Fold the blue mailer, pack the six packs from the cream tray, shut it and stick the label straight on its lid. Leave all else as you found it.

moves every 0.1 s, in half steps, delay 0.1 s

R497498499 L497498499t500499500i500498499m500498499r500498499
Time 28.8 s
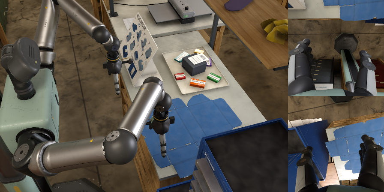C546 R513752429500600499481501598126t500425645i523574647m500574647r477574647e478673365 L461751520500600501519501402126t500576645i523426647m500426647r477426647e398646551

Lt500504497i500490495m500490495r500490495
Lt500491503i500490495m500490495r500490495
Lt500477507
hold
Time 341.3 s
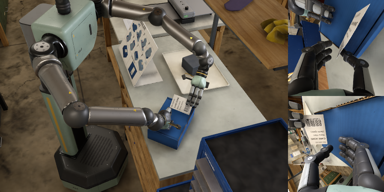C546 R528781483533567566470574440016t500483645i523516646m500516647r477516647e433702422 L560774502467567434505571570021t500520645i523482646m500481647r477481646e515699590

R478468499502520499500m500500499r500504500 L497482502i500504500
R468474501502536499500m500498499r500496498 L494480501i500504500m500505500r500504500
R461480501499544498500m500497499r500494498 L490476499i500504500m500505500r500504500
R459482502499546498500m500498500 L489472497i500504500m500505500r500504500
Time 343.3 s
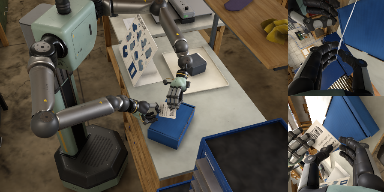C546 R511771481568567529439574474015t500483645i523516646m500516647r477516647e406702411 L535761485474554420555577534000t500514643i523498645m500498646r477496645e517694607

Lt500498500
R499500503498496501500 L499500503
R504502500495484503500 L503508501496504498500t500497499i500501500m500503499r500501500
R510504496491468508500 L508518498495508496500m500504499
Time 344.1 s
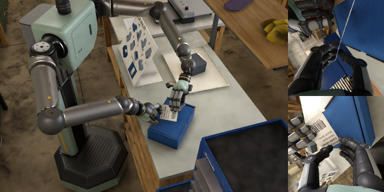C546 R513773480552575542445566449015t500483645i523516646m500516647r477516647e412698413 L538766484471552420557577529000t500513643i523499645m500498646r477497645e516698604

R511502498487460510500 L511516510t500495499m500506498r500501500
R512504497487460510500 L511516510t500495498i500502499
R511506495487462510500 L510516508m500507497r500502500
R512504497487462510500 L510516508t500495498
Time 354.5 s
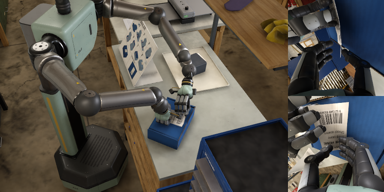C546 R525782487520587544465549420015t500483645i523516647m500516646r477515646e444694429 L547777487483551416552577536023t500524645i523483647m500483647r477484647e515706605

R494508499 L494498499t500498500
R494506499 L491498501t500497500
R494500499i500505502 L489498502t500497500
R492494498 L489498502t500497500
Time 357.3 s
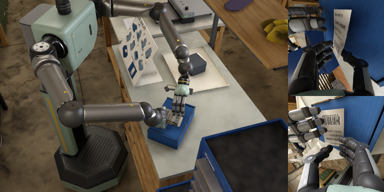C546 R520776479527573563472568433015t500483645i523516647m500516647r477516647e430697420 L543778488485566427534573559017t500519645i523483647m500483647r477484647e516699604

L501504506516488518500
L501502506515488517500
L499500506
L498498504502498503500
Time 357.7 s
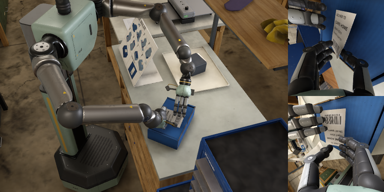C546 R521776479527572564472569434015t500483645i523516647m500516647r477516647e429698419 L544779489483572433519569570017t500519645i523483647m500483647r477484647e516698600

hold
hold
hold
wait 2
L498500504
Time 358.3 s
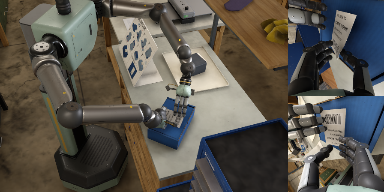C546 R520776479527572564472569434015t500483645i523516647m500516647r477516647e429698419 L543779490482572433518569570017t500519645i523483647m500483647r477484647e516698599

hold
hold
hold
R507496519497502499500
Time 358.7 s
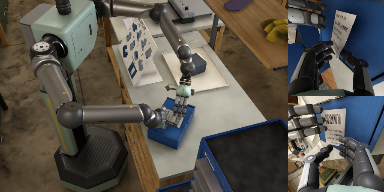C546 R520776479527572564472569434015t500483645i523516647m500516647r477516647e429698419 L543779490482572433518569570017t500519645i523483647m500483647r477484647e516698599

R516492534494504501500
R519492542495504503500
R520492540495504503500
R516500534
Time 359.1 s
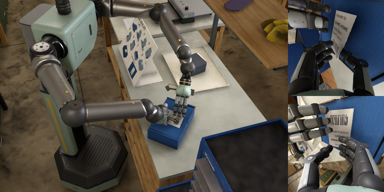C546 R523775484527574561470567433015t500483645i523516647m500516647r477516647e432698421 L543779490482572433518569570017t500519645i523483647m500483647r477484647e516698599

R512504528497504499500
R509510523498506501500
R507512519
R505514516500502500500e512506512
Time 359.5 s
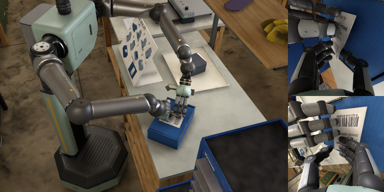C546 R527776490529576559467565432015t500483645i523516647m500516647r477516647e437699424 L543779490482572433518569570017t500519645i523483647m500483647r477484647e516698599

R503512512e508506509 L497498502
R501510509499502498500e509504506 L494498501
R499510506 L494498501
R500508504 L494498501
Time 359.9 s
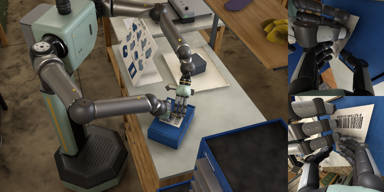C546 R528779493529576558466565432015t500483645i523516647m500516647r477516647e438700425 L543779490482572433518569570017t500519645i523483647m500483647r477484647e516698600

R499510503 L494498501
R498510501
R498510501
R497508499 L497498502
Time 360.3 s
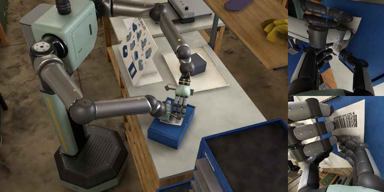C546 R528782493530576558466565432015t500483645i523515646m500516647r477515647e439701426 L542779490482572433518569570018t500519645i523483647m500483647r477484647e516698600

R494512499
R495514496
R495516496i500503501r500503501
R495516496m500503501r500505501
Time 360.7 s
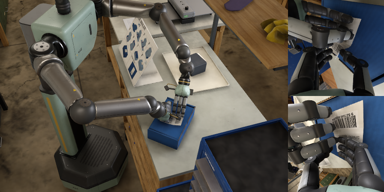C546 R528782493530576558466565432013t500483645i523512646m500513646r477512646e439701426 L542779490482572433518569570018t500519645i523483647m500483647r477484647e516698600

Ri500505502m500505501r500506502
Ri500506502r500508502
Ri500507502m500506502
Ri500508502m500507502r500510503
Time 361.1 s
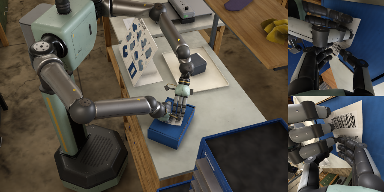C546 R528782492530576558466565432011t500483645i523512646m500512645r477511645e439701426 L542779490482572433518569570018t500519645i523483647m500483647r477484647e516698600

Ri500509502m500508502
Ri500509502m500508502r500511503
Ri500509502m500508502r500511503 L499500498
Ri500509502m500508502r500511502
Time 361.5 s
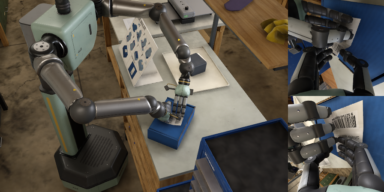C546 R528782493530576558466565432013t500483645i523513646m500513646r477512646e439701426 L542779490482572433518569570018t500519645i523483647m500483647r477484647e516698600

Ri500510502m500508502r500512502
Rm500508502 L500498500
Rm500508502r500512503
R495514496m500508502
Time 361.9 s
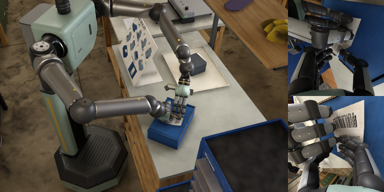C546 R528782493530576558466565432014t500483645i523514646m500515646r477514646e439701426 L542779490482572433518569570018t500519645i523483647m500483647r477484647e516698599

R494508499i500510502r500512503
R494500499
R494494499i500508502
R492488495
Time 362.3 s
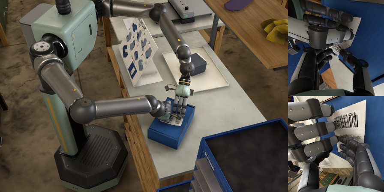C546 R528781493530576558466565432018t500483645i523518647m500518647r477518647e439701426 L542779490482572433518569570018t500519645i523483647m500483647r477484647e516698600

R490482492m500502500
R487478487i500497500m500496499r500503501
R483482475502498499500i500493499m500494499r500495499
R477490467500496500500m500495499r500492498
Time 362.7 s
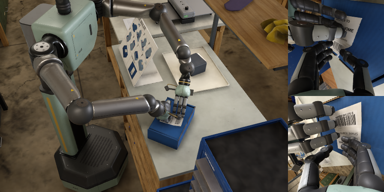C546 R526778490530576558466565432020t500483645i523522648m500520648r477525649e437699424 L542779489482572433518569570018t500519645i523483647m500483647r477484647e516698600

R475494464500496500500i500495499m500497499r500492498
R476492465500496500500
R478492464
R480492472500498500500
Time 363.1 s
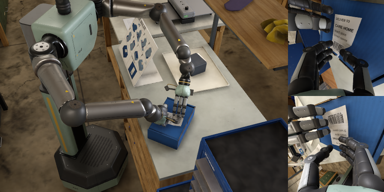C546 R522776482528575559468566432016t500483645i523516647m500516647r477517647e431697421 L542779489482572433518569570018t500519645i523483647m500483647r477484647e516698600

R487496482
R492498491
hold
R498500501
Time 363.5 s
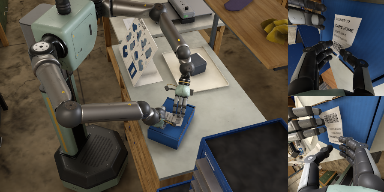C546 R519776478528575560468566432016t500483645i523516647m500516647r477516647e428696419 L542779489482572433518569570018t500519645i523483647m500483647r477484647e516698600

hold
hold
R512500523
R526502545
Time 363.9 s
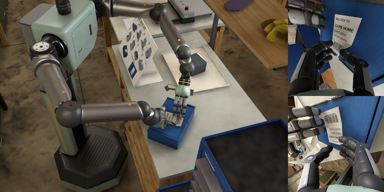C546 R520776478528575559468566432016t500483645i523516647m500516647r477516647e428696419 L542779489482572433518569570018t500519645i523483647m500483647r477484647e516698600

R530504552
R528506549
R521508539500498500500
R513510529
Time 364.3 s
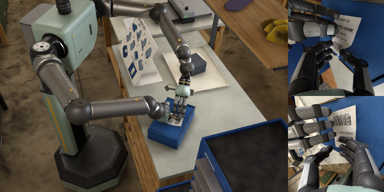C546 R526778489527576560468566431016t500483645i523516647m500516647r477516647e435698423 L542779490482572433518569570018t500519645i523483647m500483647r477484647e516698600

R510512524
R509512523
R506512517499498498500
R501510509
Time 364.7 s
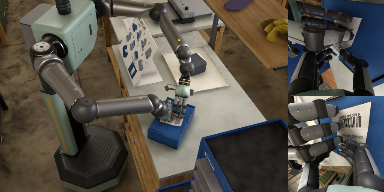C546 R529781494527575560469566431016t500483645i523516647m500516647r477516647e440700427 L542779489482572433518569570018t500519645i523483647m500483647r477484647e516698600

R498510504500500500500
R497510499
R495512496
R495516496 L501500502
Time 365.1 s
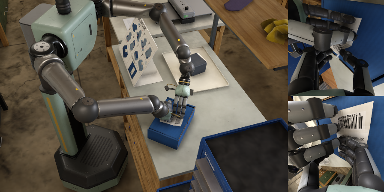C546 R529782494527575560470566431014t500483645i523515647m500514646r477513646e441701428 L542779490482572433518569570018t500519645i523483647m500483647r477484647e516698600

Ri500501500 L510500501
Ri500503500r500505501 L516500499
Rm500505502r500507502 L520500497
Ri500505501m500506502r500508502 L522500498
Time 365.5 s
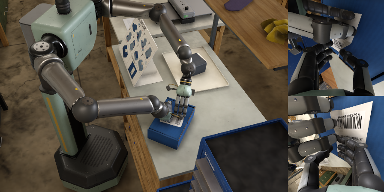C546 R529783493526576560470565431011t500483645i523512646m500512645r477511645e441701428 L545779489482572433518569570018t500519645i523483647m500483647r477484647e516698598

Rm500507502r500509502 L523498495
Ri500506501m500507502r500510502 L523498495
Rm500508502 L525500494
Ri500506501r500511503 L523500495
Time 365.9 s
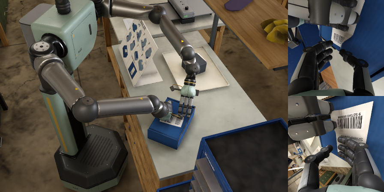C546 R529782494526576560470565431012t500483645i523513646m500513646r477512645e441701428 L550779489482572433518569570018t500519645i523483647m500483647r477484647e516699594

Ri500506502m500508502r500511503 L512500497
Rr500511503 L503498498
Ri500506502m500508502r500512503 L500498500
hold
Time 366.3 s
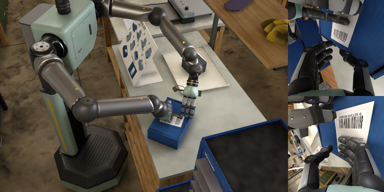C546 R529782494527576560470565431014t500483645i523515646m500514646r477513646e441701428 L552779488482572433518569570018t500519645i523483647m500483647r477484647e515699591

Rm500508503 L500498504502500499500
Rr500512503 L507498519503500498500
Rm500508502 L516498534505500497500
L520498544505500497500
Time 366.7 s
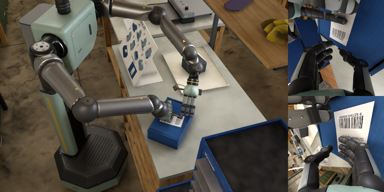C546 R529782494527576560470565431014t500483645i523516647m500515647r477514646e441701428 L554779491483573434519568571018t500519645i523483647m500483647r477484647e515698592

Rr500512503 L520496544506500499500
L522496543508500498500
Rm500509502r500513503 L519498538508500498500
R496512500 L512504528
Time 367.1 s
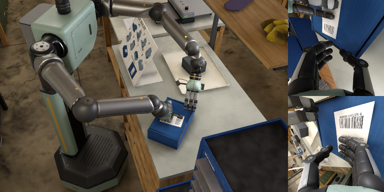C546 R529782494526576560470565431014t500483645i523516647m500515647r477514647e441701428 L558778500485577438520564574018t500519645i523483647m500483647r477484647e516696596

R498508504 L507510515502500499500
R502508511500496500500 L501514506
R505508516500494500500i500502501 L498512501
R511510514m500506501 L498508501
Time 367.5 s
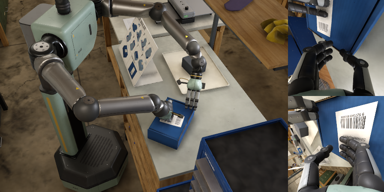C546 R529782495525576560470565430017t500483645i523518647m500518647r477517647e442701428 L560781503485578439520563575018t500519645i523483647m500483647r477484647e516696598

R517510508502498499500i500500501m500505501r500509502
R523510503501498497500m500504501
R524510497i500499500m500503501r500508502
R525510492
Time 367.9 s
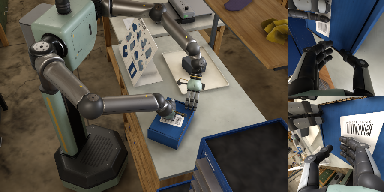C546 R533782496524576561472566430018t500483645i523518648m500518647r477517647e446701432 L560782503485578439520563575018t500519645i523483647m500483647r477484647e516696597

R526508489i500499499m500502501r500508502
R526508489i500499499r500508502
R524508490i500499499m500502501r500507502
R521506489m500502501
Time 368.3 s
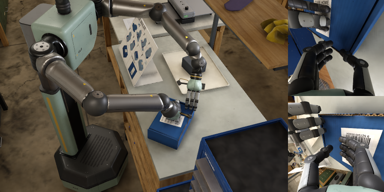C546 R539782494524575561472566430017t500483645i523516647m500517647r477517647e450701435 L560782503485578439520563575018t500519645i523483647m500483647r477484647e516696597

R517506485m500501501r500507502
R505506478
R492506472
R485506467r500507502
